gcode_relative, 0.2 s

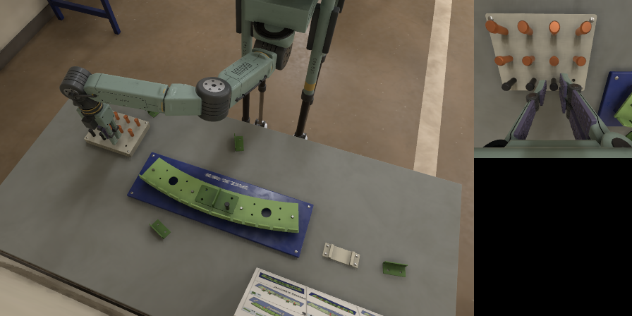R 675 -409 925, 0 0 -100, -1 100 0, 24. Base. Camera 1084 222 1823, -45 -20 -87, -36 93 -3

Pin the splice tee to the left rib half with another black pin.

G91 G1 X-0.3 Y-0.3 Z-0.2 A0.0 B0.0 C0.0 S7.5
